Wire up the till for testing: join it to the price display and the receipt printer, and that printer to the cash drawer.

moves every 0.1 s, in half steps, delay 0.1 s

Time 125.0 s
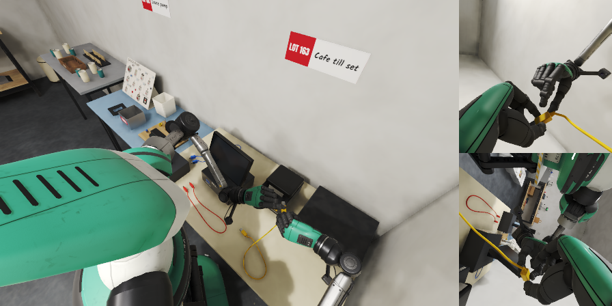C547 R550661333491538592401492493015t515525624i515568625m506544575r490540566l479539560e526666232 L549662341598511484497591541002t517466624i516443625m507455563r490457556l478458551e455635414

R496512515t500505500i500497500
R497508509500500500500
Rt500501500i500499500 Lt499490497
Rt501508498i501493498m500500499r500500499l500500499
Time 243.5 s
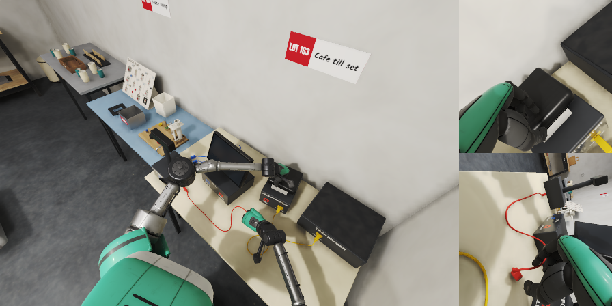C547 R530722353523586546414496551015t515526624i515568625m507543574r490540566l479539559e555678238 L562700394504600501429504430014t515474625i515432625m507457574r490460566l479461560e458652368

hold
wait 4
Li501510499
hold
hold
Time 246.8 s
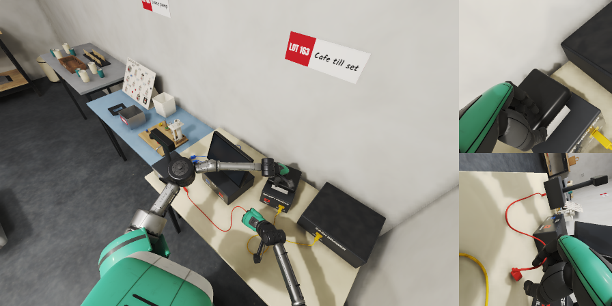C547 R530722353523586546414496551015t515526624i515568625m507543574r490540566l479539559e555678238 L562700394504600501429504430015t515474625i515432626m507457574r490460566l479461560e458652368

hold
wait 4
Li502510499
hold
hold
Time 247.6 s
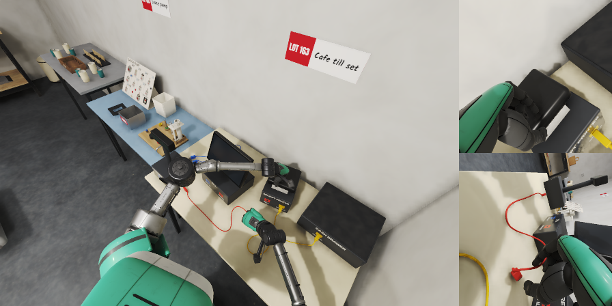C547 R530722353523586546414496551015t515526624i515568625m507543574r490540566l479539559e555678238 L562700394504600501429504429015t515474625i515432625m507457574r490460566l479461560e458652368

hold
hold
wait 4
Li503511499
Li503511498
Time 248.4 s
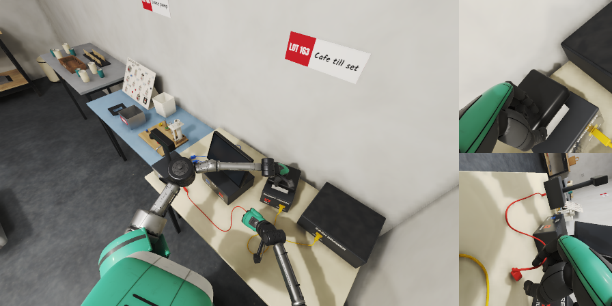C547 R530722353523586546414496551015t515526624i515568625m507543574r490540566l479539559e555678238 L562700394504600501429504429015t515474625i514431626m507457574r490460566l479461560e458652368

Li503512498
hold
hold
hold
Li502508499
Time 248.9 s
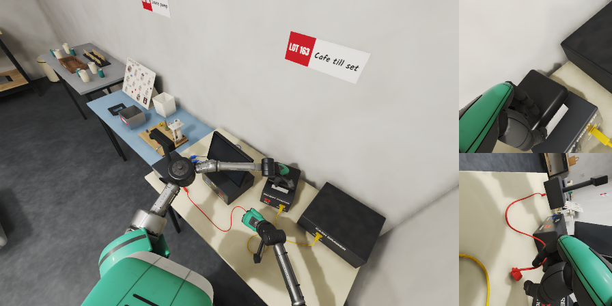C547 R530722353523586546414496551015t515526624i515568625m507543574r490540566l479539559e555678238 L562700394504600501429504430013t515474625i516435625m507457574r490460566l479461560e458652368

Li502507499
Li502506499
Li501505500
Li501504500
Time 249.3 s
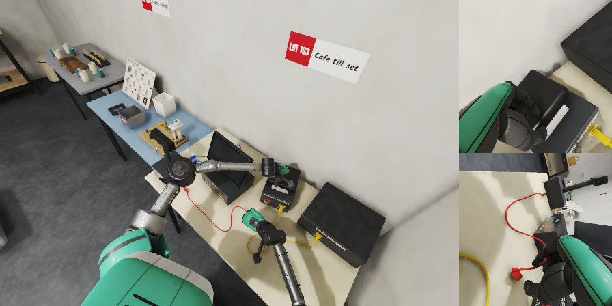C547 R530722353523586546414496551015t515526624i515568625m507543574r490540566l479539559e555678238 L562700394504600501429503430012t515474625i516436625m507457574r490460566l479461560e458652368

Li501503500
Li501502500
R503504501497500503500 Li500501501
R500504500490500508500 Li500500501
R495504498481500513500 Li500499501
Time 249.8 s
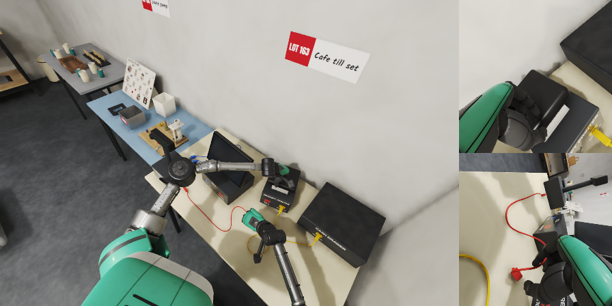C547 R530722352523586545414496551015t515526624i515568625m507543574r490540566l479539559e555678238 L562700394504600501429503430012t515474625i516437624m507457574r490460566l479461560e458652368

R492504494472500518500 Li500498501
R489504491465500521500 Li500497502
R487506492464500523500 Li499496502
R487506492464500523500 Li499495502
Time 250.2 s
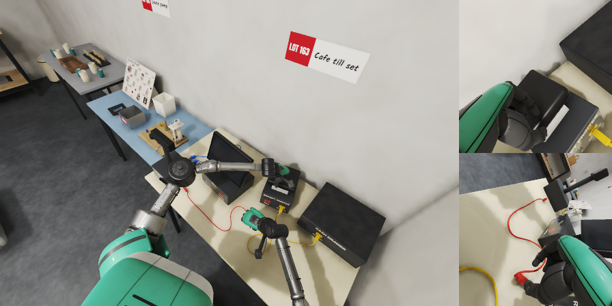C547 R527722350512595528415496552015t515526624i515568625m507543574r490540566l479539559e553677243 L562700393504600500429503430012t515474625i516437624m507457574r490460566l479461560e458652368

R489508493464500523500
R492506494471500519500e478494533 Li499494502
R495506498479500514500e484494522 Li499493502
R500504500489500506500 Li499492502
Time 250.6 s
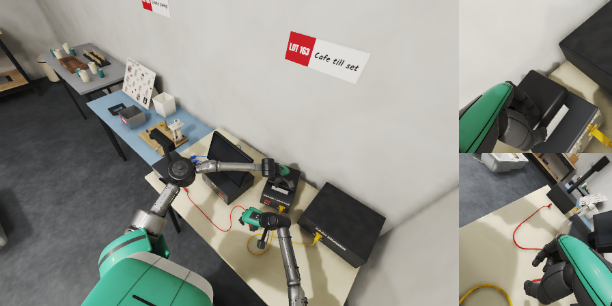C547 R523723346497600504416495553015t515526624i515568625m507543574r490540566l479539559e548677251 L562700393504600500429503430012t515474625i515437625m507457574r490460566l479461560e458652368

Li499491502
Li499490502
hold
Li499489502
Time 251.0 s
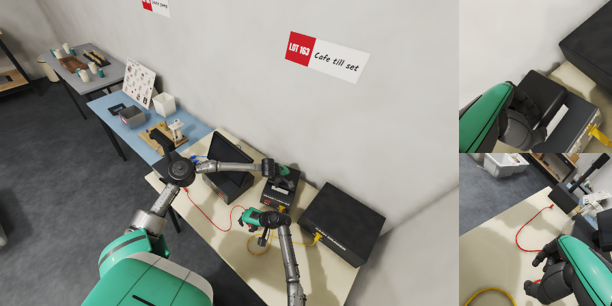C547 R522723345494600500416496554015t515526624i515568625m507543574r490540566l479539559e547677253 L562700393504600500429503430013t515474625i515435625m507457574r490460566l479461560e458652368

hold
Li499488503
R506506506
Li499488503
R505506507 Li499487502
hold
Li499487501
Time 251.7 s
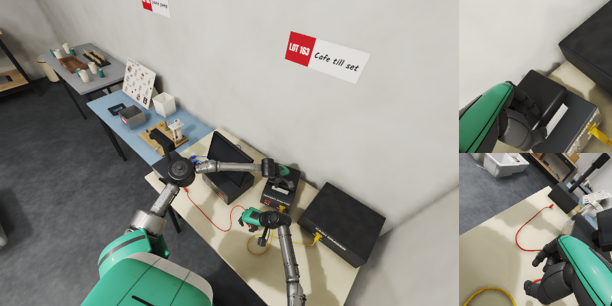C547 R523723346495600500416496554015t515526624i515568625m507543574r490540566l479539559e547677253 L562700393504600500429503430013t515474625i515434626m507457574r490460566l479461560e458652368

R506504506500500500500t500497500i500502500 Li499487501
R509504507507500495500 Li499487501
R512504511516498490500t500498500i500502500 Li499487502
R517506513528498482500
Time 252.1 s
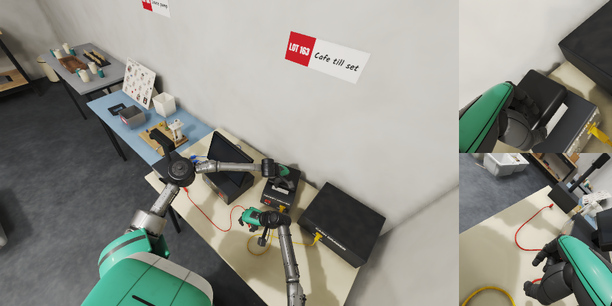C547 R523723346496600502416496553017t515524624i515569625m507544575r490540566l479539559e547677252 L562700393504600500429503430014t515474625i515433625m507457574r490460566l479461560e458652368

R523508517536498475500
R526510519541498473500 Li498487503
R526510521541498473500e524502458
R524510519541498471500 Li498487502
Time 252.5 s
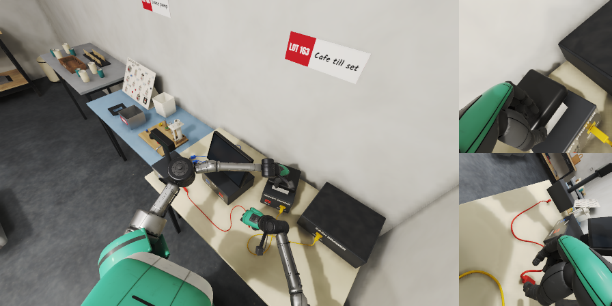C547 R526724349510597522414497551018t515523624i515570625m507544575r490540566l479539559e552678245 L562700393504600500429503430014t515474625i515432625m507457574r490460566l479461560e458652368

R521510518538496474500
R518510515528496482500
R515508512518498490500
R510506509507500495500
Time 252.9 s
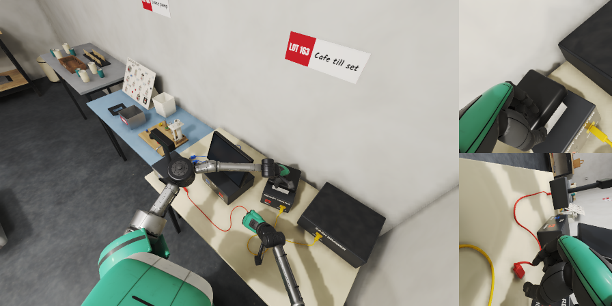C547 R531725353527583549413499549018t515523624i515570625m507544575r490540566l479539559e555679238 L562700392504600501428503430015t515474625i515431626m507457574r490460566l479461560e458652368

hold
Li499489501
R504506505
Li499490501
hold
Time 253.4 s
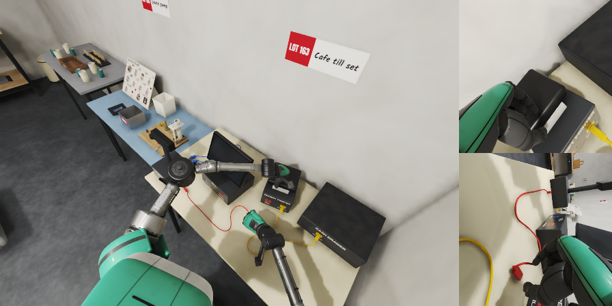C547 R532725354529579554412500548018t515523624i515570625m507544575r490540566l479539559e556680237 L562700392504600501428503430015t515474625i515430625m507457574r490460566l479461560e458652368

R505510507
R505518513500502500500 Li500492502
R505528520
R506538523498504501500
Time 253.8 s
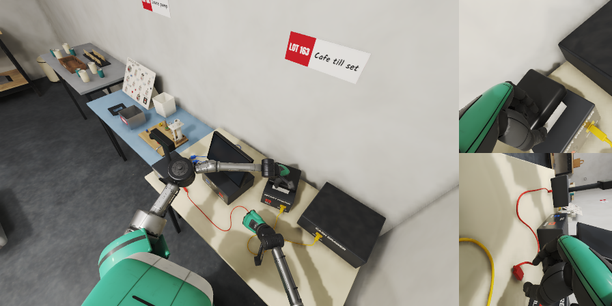C547 R532727355530579554413500549018t515523624i515570625m507544575r490540566l479539559e555680238 L562700393504600501429503430015t515474625i515430626m507457574r490460566l479461560e458652368

R507542521 Li500493502
R506540517t500502500i500499500e491512511 Li499494501
R504534511500502500500t500505500i500496500
R505524507t500505500
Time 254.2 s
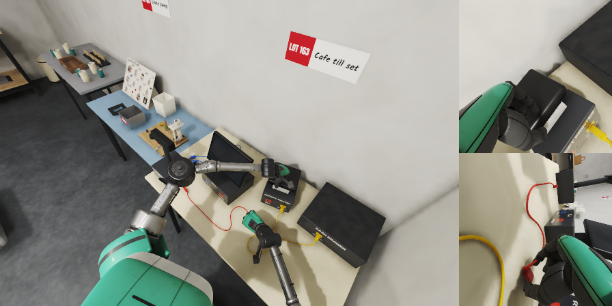C547 R533733358531579553413500550018t515524624i515570625m507544575r490540566l479539559e553684241 L562700393504600501429503430015t515474625i515430626m507457574r490460566l479461560e458652368

R504516505t500502500i500498500 Li500495501
Rt502511498i501490498m500500498r500500499l500500499
Rt503522493i503479493m500500497r500500497l500500498 Li500497501
Rt505531488i505470488m500500497l501500497
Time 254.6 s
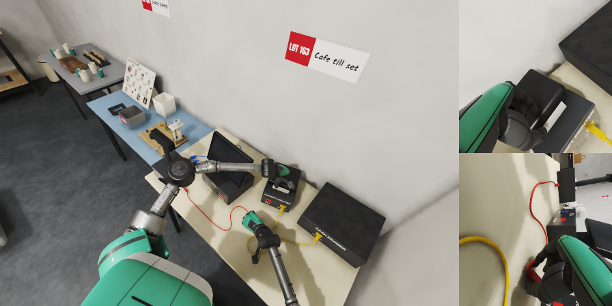C547 R532735358531579553414500551008t514530624i515564625m507544574r490540566l479539559e553684241 L562700393504600501429504430016t515474625i515429626m507457574r490460566l479461560e458652368

Rt504526489i505474489m500500497r500500497 Li500498501
Rm500500497r500500497l501501497
Rm500500497r500500497 Li500498501
Rt504525490i505474489m500500497r500500497l500500498 Li500499501
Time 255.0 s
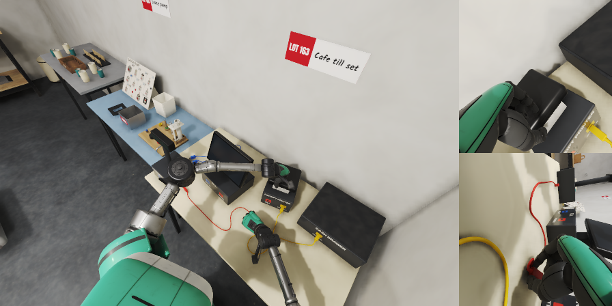C547 R532735358531579553414500551002t514535623i516561624m507544570r491540562l479539555e553684241 L562700393504600501429504430016t515474625i515430626m507457574r490460566l479461560e458652368

Rt504525489m500500497r500500497l500500498
Li500500501
R508508504t504524491i505475490m500500497r500501497l500501498
R509502507t503521492i504477491m500500497
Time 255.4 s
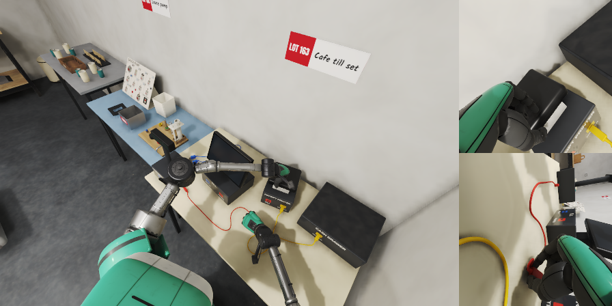C547 R532735358531579553414500551002t514535623i515561624m507544566r491540559l479540553e553684241 L562700393504600501429504430015t515474625i515430626m507457574r490460566l479461560e458652368

R511496513500500500500t503519493i504479492 Li499500500
R515490520507500495500t503519493m500501498r499501499l500501499 Li500501500
R517492526516500490500t502512496i502487496
R519500529523500486500t501507498i500492498r499501499
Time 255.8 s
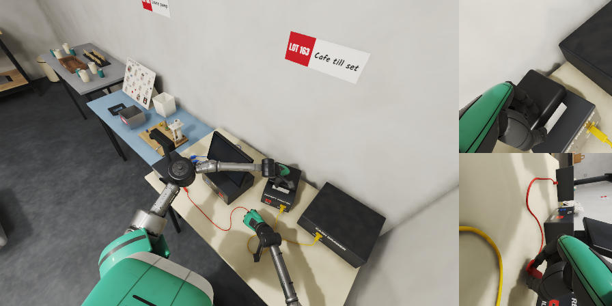C547 R534733361533576556414500551003t514535623i517561625m507544563r490541557l479541552e553684242 L562700393504600501429504430015t515474625i515431625m507457574r490460566l479461560e458652368

R519510529524500485500r500502499l500501499
R514514523519500489500i501492498
R510514516513500494500
R506516511
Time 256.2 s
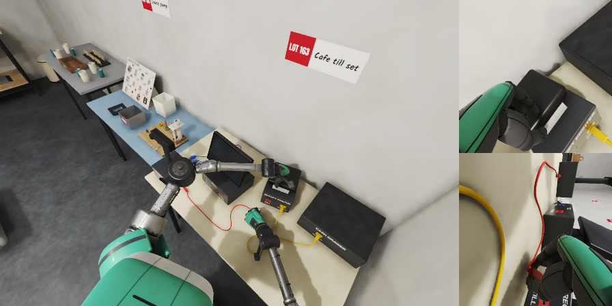C547 R537734366539563567414500551004t514534624i515561625m507545563r490543556l478542551e552687242 L562700393504600501429504430015t515474625i515432625m507457574r490460566l479461560e458652368

R505516509
R505514507
R504512505
Li500501501
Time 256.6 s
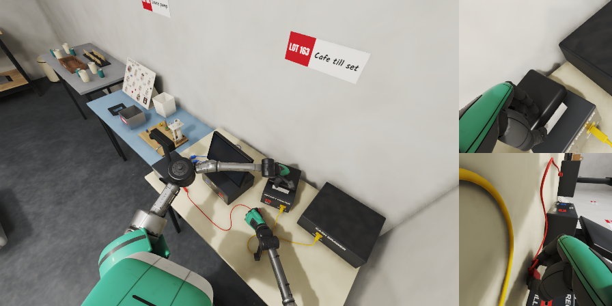C547 R538736367540562568414500551004t514534623i515561625m507545563r490543556l478542550e551689242 L562700393504600501429503430015t515474625i515432625m507457574r490460566l479461560e458652368

Rt502509498i501490497
Rt502511497i502488496
Rt502513496i502486495
Rt503519493i503481493l500500501
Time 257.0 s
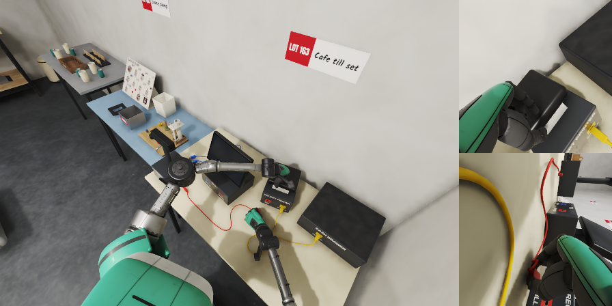C547 R538736367540562568414500551004t514534624i515561625m507545563r490543556l478542550e551689242 L562700393504600501429503430014t515474625i515433626m507457574r490460566l479461560e458652368

R503500503t504528488i505472487
R503488503t505529488e504482501
R506472504496502506500t504528488 Li500499500
R509458507489504512500t503520493i502480492l500500499
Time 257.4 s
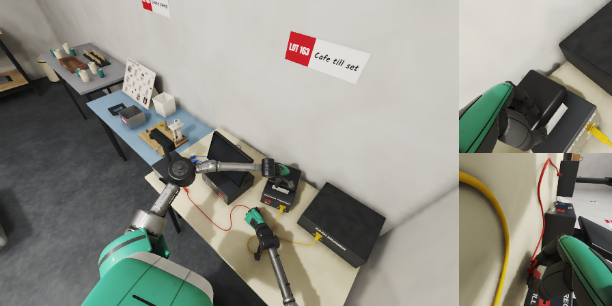C547 R538734367540562568414500551002t514535624i517560625m507545563r490543556l478542551e551688242 L562700393504600501429503430014t515474625i515433625m507457574r490460566l479461560e458652368

R513452514484506520500t503513496i501487496m500501499
R518448521480506528500i501487496
R523452524477508531500l501500500 Li500498501
R521456524478508529500
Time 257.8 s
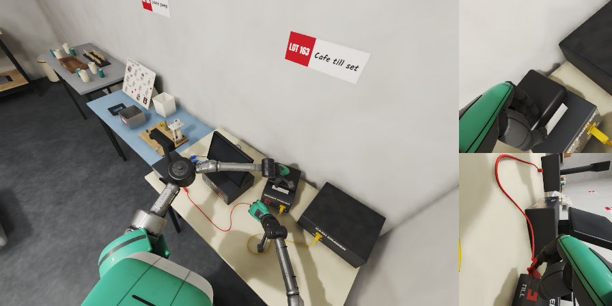C547 R540723369531576558417492555004t514534624i516561625m507546562r490543556l478542550e551683246 L562700393504600501429503430014t515474625i515433624m507457574r490460566l479461560e458652368

R515468520484506522500
R511482513490504514500 Li500497502
R509494507
R505500507499500503500
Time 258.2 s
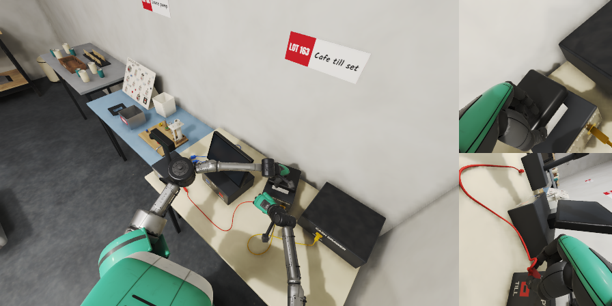C547 R542716371522585548421486559004t515534624i515561625m507546562r490543556l478542551e547680253 L562700393504600501429503430014t515474625i515434625m507457574r490460566l479461560e458652368

R506506504 Li500496502
hold
R505506502498498501500
R510504503496494499500 Li500495502
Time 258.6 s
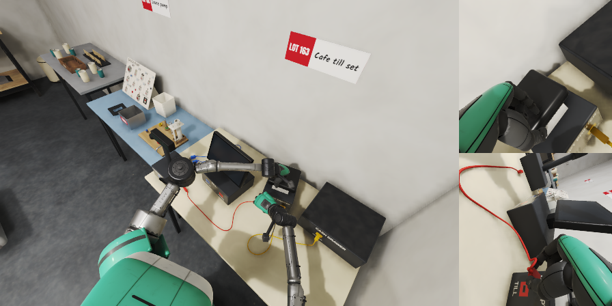C547 R542716371521585548420486559004t515534624i515561625m507546562r490543556l478542551e546680253 L562700393504600501429503430014t515474625i515434625m507457574r490460566l479461560e458652368

R513504502493490498500
R520502497490482497500e486482522
R522502497489478498500e479474531 Li499494502
R521502499489482500500
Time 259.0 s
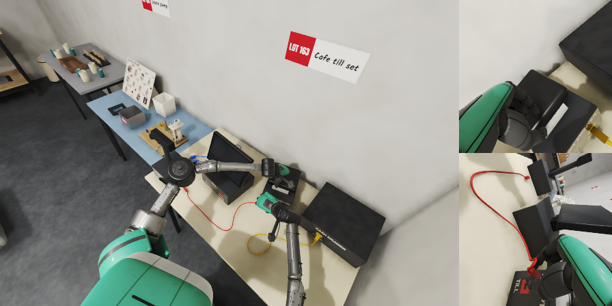C547 R544716370518587546415491551004t515534624i515561625m507546562r490543556l478542551e544678256 L562700393504600501429503430014t515474625i516434625m507457574r490460566l479461560e458652368

R513504500492488501500
Li499493501
R506504504
Li499493501
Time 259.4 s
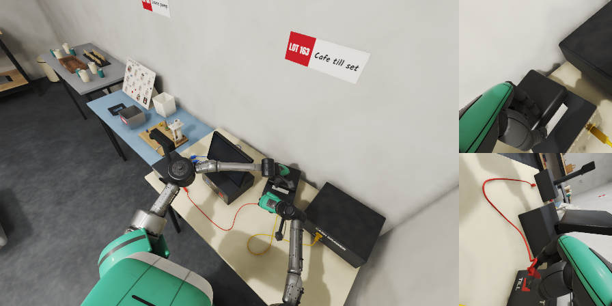C547 R546715369514589544411492545004t515534624i515561625m507546562r490543556l478542551e540675261 L562700393504600501429503430014t515474625i515433626m507457574r490460566l479461560e458652368

Li499493501
R505508507
R505518509499498498500
R508532510 Li500492501
R508544512497498499500
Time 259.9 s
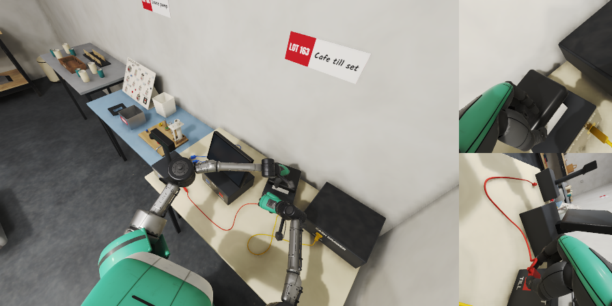C547 R546716370515589544411493545004t515534624i515561625m507546562r490543556l478542551e540676262 L562700393504600501429503430014t515474625i515433625m507457574r490460566l479461560e458652368

R509550514497498499500
R506540513 Li499493502
R507526508
Li499493503
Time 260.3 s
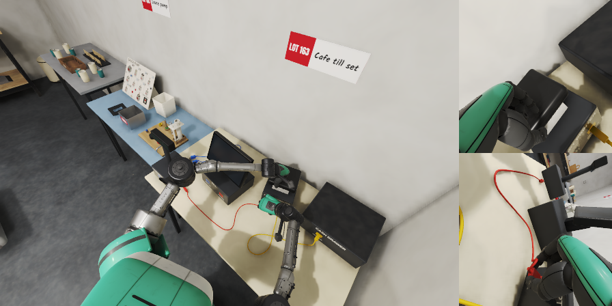C547 R547725371515589543410494543004t515534624i515561625m507546562r490543556l478542551e534678266 L562700393504600500429503430014t515474625i515432624m507457574r490460566l479461560e458652368

hold
hold
hold
R505506509
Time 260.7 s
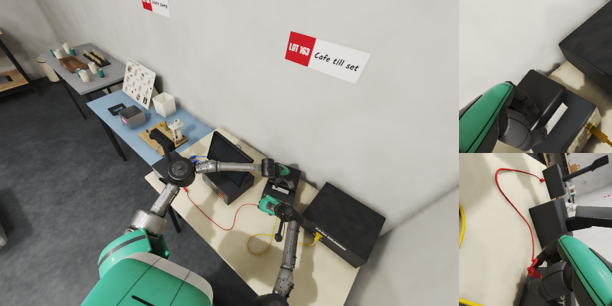C547 R547725371515589543410494543004t515534624i515561625m507546562r490543556l478542551e533679267 L562700393504600501429503430014t515474625i515432626m507457574r490460566l479461560e458652368

R506508513
R505508513
R501510510e449488537 Li499492501
Re459488529
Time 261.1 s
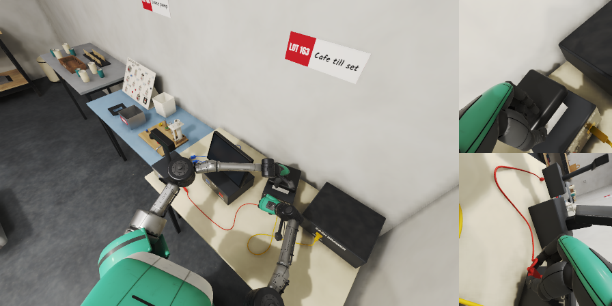C547 R547726373515589544410494543004t515534624i515561625m507546562r490543556l478542551e529678270 L562700393504600501429503430014t515474625i515432626m507457574r490460566l479461560e458652368

hold
hold
Li499493501
hold
